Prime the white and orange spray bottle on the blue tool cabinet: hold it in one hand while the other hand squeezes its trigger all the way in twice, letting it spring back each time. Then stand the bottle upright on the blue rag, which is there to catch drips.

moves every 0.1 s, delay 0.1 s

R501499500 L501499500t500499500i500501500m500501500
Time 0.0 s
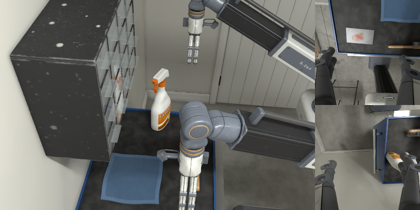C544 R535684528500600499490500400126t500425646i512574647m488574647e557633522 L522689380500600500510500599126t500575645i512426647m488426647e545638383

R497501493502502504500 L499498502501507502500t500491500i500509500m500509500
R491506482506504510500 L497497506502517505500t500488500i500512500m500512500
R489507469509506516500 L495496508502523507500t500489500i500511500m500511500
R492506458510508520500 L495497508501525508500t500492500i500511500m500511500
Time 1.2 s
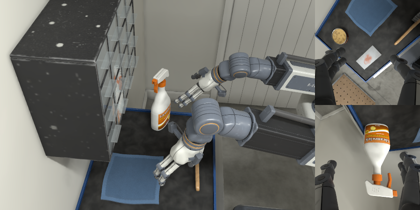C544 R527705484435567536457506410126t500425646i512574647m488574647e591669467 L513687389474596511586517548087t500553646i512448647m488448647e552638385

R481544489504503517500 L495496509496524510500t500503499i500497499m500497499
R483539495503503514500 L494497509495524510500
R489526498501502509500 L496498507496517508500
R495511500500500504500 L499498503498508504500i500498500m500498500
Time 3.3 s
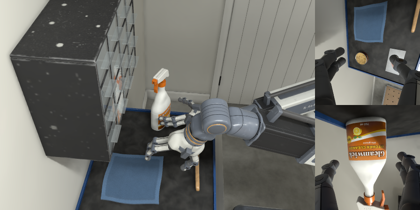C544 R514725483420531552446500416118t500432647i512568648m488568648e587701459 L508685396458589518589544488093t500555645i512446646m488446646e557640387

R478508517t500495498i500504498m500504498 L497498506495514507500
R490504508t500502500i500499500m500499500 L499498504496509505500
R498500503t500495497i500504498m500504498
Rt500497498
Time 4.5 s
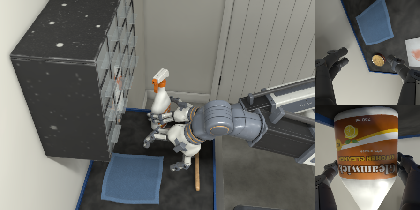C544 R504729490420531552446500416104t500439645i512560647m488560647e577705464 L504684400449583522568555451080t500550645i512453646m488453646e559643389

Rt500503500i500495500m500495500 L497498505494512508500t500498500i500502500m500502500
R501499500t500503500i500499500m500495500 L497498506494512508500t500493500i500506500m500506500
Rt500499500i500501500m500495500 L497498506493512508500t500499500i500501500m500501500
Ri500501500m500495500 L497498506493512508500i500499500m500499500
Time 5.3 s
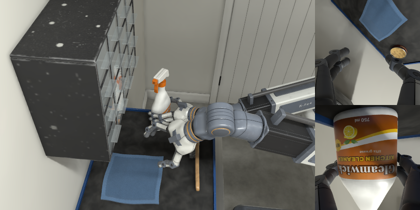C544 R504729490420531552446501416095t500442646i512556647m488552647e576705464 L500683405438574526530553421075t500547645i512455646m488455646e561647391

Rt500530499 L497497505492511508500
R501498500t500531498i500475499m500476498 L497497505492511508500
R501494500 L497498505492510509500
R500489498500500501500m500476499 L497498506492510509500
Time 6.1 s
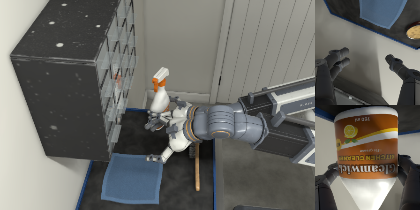C544 R501723485420531552446500416092t500443645i512554647m488550646e573699458 L496682409430565529492533406075t500547645i512455646m488455646e563651393

R481484451 L498497505492509509500
R480493450 L498497506492509509500
R479496450 L498498506491509509500
R479497450 L498498505490509509500
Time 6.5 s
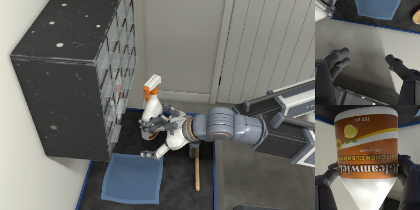C544 R494719466420531552446500416092t500443645i512555647m488550646e566697444 L494681411427561531477521405075t500547645i512455646m488455646e563652394

R480497450 L498497505490509509500
R480497450 L497497505491509509500
R480496450 L497497505491508510500
R480497452 L497498505490508510500
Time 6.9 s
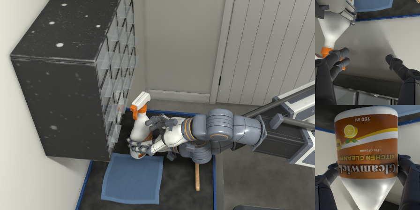C544 R485719444420530552445500416092t500443645i512555647m488550646e556697425 L492681413423556532463503407075t500547645i512455646m488455646e563654395

R484497460 L498497506490508509500
R488497470 L498497506491507509500
R495496485 L500498504494504506500
hold
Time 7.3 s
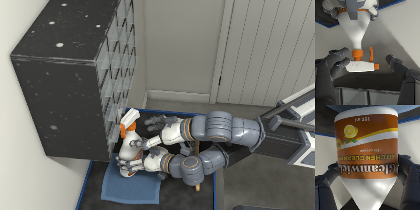C544 R478719425420530552446500416092t500444645i512555647m488551646e548697407 L490680416420549534453482414075t500547645i512455646m488455646e564657396

hold
hold
hold
R501497500
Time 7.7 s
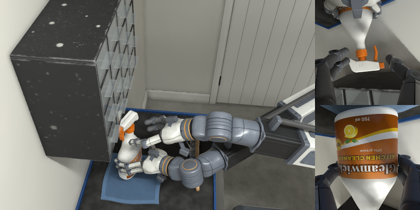C544 R478718425420530552446500416092t500443645i512555647m488551646e548697407 L490680416420549533453481414075t500547645i512455646m488455646e564657396

L495503506501498500500
L483512515502494501500
L476516519502494501500
L478514515
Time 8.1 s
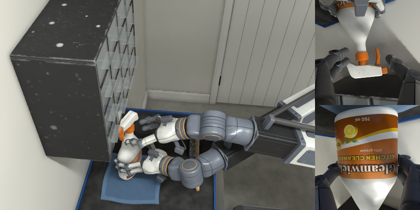C544 R478718425420530552446500416092t500443645i512555647m488551646e548697407 L485684419418548530457483411075t500547645i512455646m488455646e561660399

L485508508500499500500
hold
hold
L502498500
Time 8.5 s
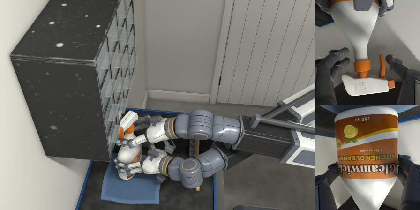C544 R478718425420530552446500416092t500443645i512555647m488551646e548697407 L479688422417548529459483410075t500547645i512455646m488455646e555663403

hold
Lt500495500i500505500m500505500
hold
Lt500495500i500505500m500505500
Lt500495500i500505500m500505500
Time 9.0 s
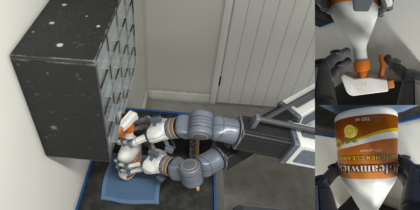C544 R478719425420530552446500416092t500443645i512555647m488551646e548697407 L479688422417548529459483410066t500542645i512459646m488459646e555663403

Lt500495500i500505500m500505500
Lt500495500i500505500m500505500
Lt500501500i500505500m500505500
Li500500501m500505500
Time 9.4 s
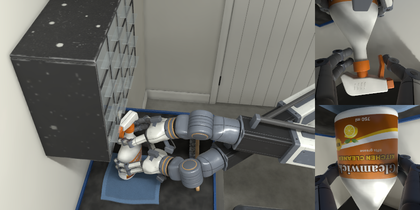C544 R478719425420530552446500416092t500443645i512555647m488551646e548697407 L479688422417548529459483410059t500540645i512462647m488464646e555663403

Li500499500m500505500
Li500501500m500500501
Lt500488499i500509499m500506499
Lt500477496i500517497m500515497
Lt500471493i500522495m500521494
Li500522495m500521495
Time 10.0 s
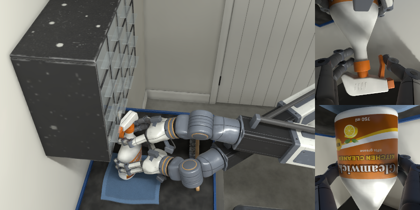C544 R478718425420530552446500416092t500444645i512555647m488551646e548697407 L479688422417548529459483410050t500534645i512465646m488468646e555663403

Lt500476493i500526494m500524494
Li500527493m500524493
Li500526493
Lt500478493i500525494m500522493
Li500524494
Lt500488497i500512497m500511497
Lt500501500i500501500m500501500
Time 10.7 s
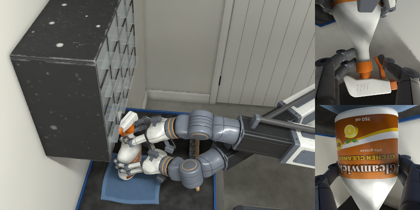C544 R478718425420530552446501416092t500444645i512555647m488551646e548697407 L479688422418548530458484410041t500529644i512469646m488473646e555663403

Lt500501500i500499500m500499500
Lt500502500i500498500m500498500
Lt500498499i500500499m500500499
Lt500502500i500496500m500494500
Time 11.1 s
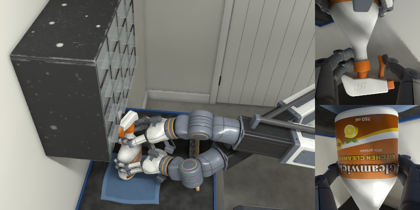C544 R478718425420530552446500416092t500444645i512555647m488551646e548697407 L479688422417548529459484410056t500538645i512463646m488466647e555663403

Lt500504500i500494500m500492499
Lt500505500i500493500m500491499
Lt500505500i500496500m500495500
Lt500502500i500501500m500499500
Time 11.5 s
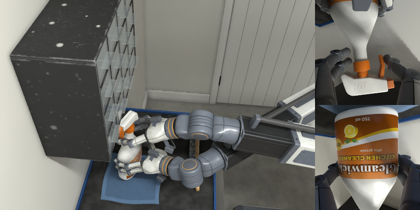C544 R478719425420531552446500416092t500444645i512555647m488551646e548697408 L479688422417548529459483410068t500542645i512457646m488458646e555663403

hold
Lt500499500
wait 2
Lt500495500i500505500m500505500
hold
Lt500495500i500505500m500505500
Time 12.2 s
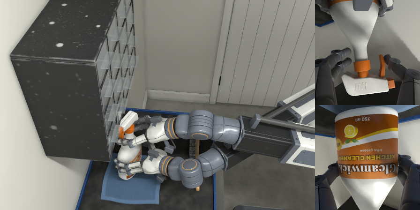C544 R478719425420530552446500416092t500444645i512555647m488551646e548697407 L479688422417548529459483410064t500541645i512460646m488460646e555663403

Lt500501500i500505500m500505500
Li500500501m500505500
Lm500505500
Li500499500m500505500
Lt500499500i500501499m500500501
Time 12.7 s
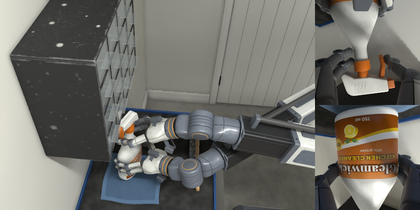C544 R478719425420530552446500416092t500444645i512555647m488551646e548697407 L479688422417548529459483410061t500542645i512462647m488466646e555663403

Lt500488499i500509498m500507499
Lt500477496i500517497m500515497
Lt500471493i500522496m500521495
Lm500520494
Lt500476493i500526494m500524493
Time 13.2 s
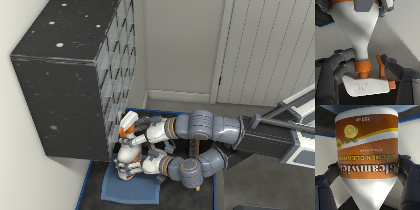C544 R478718425420530552446500416092t500444645i512555647m488551646e548697407 L479688422417548529459484410043t500529644i512467646m488471646e555663403

Li500526494m500525493
Li500526493m500524493
Lt500478493
L501497499499499501500i500524494m500522493
hold
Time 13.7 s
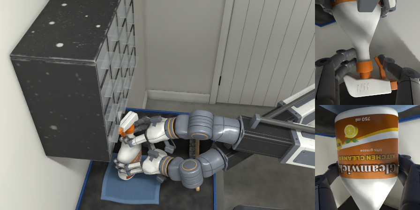C544 R478718425420530552446501416092t500444645i512555647m488551646e548697407 L479688422418548530459484410041t500529644i512469646m488473646e555663403

hold
Lt500488497i500512497m500512497
L500496498t500499500i500501500m500501500
Lt500501500i500499500m500499500
Lt500502500i500498500m500499500
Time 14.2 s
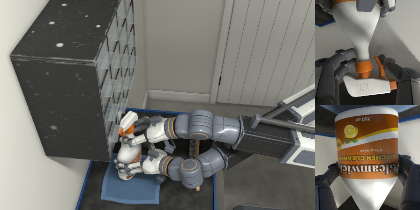C544 R478718425420530552446500416092t500444645i512555647m488551646e548697407 L479688422417548529459484410052t500535645i512465646m488468647e554663403

Lt500499499i500500499m500500499
L503497500t500502499i500497500m500494499
L511494497t500509500i500490500m500487499
R502500500499500499500 L520489494t500511500i500489500m500486499
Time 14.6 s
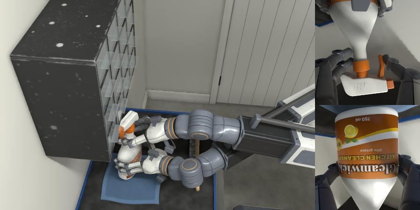C544 R478718425420530552446500416092t500444645i512555647m488551646e548697408 L479687422417548529459483410060t500539645i512461646m488463647e555663403

R502512500499500498500 L529486491t500511500i500493500m500491500
R501523501498500497500 L532485489t500503500i500499500m500498500
R501522501 L527486490t500499500
R501511501499500499500 L520490493m500502500
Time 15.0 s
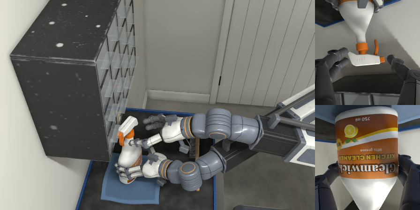C544 R478727425421534551446500416092t500444645i512555647m488551646e547703408 L492681417417548529459483410079t500549645i512453646m488453646e567659400

R502503500 L511493497i500501500
L505497500
hold
hold
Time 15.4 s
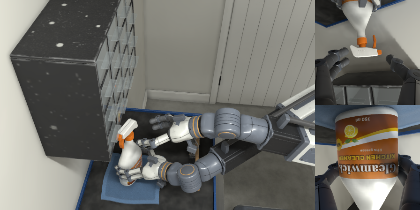C544 R478728425421534551446500416092t500444645i512555647m488551646e547703408 L495680416417548529459483410077t500548645i512454646m488454646e570658399

R501500501t500523500i500481500m500481500 L505495499
Rt500508501i500494501m500494501 L509491497
Rt500499500i500501500m500501500 L511489497
Rt500498500i500502500m500502500 L511489497
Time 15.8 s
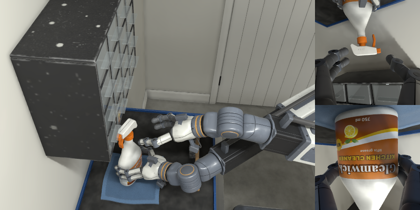C544 R478728425421535551446500416095t500442645i512556647m488552647e547704408 L497678415417548529459483410077t500548645i512454646m488454646e572656398

Rt500497500i500503500m500503500 L511490497
R503498499t500497500i500503500m500503500 L511490497
R512494493t500490500i500512500m500514500 L511490497
R523489485t500487500i500514500m500516500 L510490497
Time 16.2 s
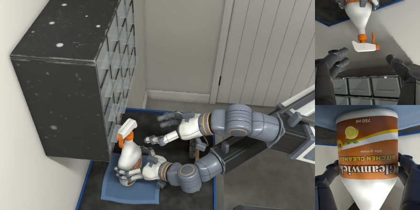C544 R479728424421535551446500416105t500437645i512562647m488558647e548703407 L501674414417548529459483410077t500548645i512454646m488454646e576654397

R531485480t500489501i500512500m500514501 L507493498
R533484478t500495501m500509500
R534484478t500497500
R532484479
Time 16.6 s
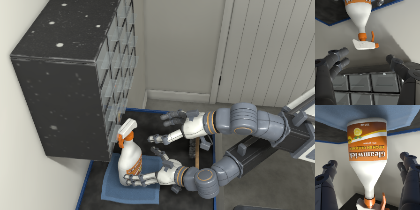C544 R491723416421535551446500416126t500427646i512574646m488573647e558699402 L503673413417548529459483410077t500548645i512454646m488454646e577653397

R521489487
hold
hold
hold
